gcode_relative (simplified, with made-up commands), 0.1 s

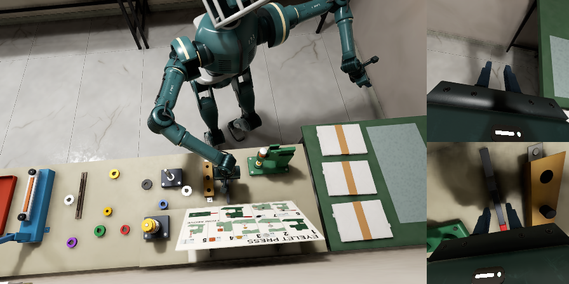R 528 -249 39, 4 -2 -100, -38 -93 0, 34. L 392 624 84, 29 67 -68, 92 -39 0, 28. Base. Camera 786 -382 1159, -38 13 -92, 42 91 -5

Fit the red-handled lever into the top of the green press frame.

T1 G91 G1 X0.0 Y-0.8 Z-4.8
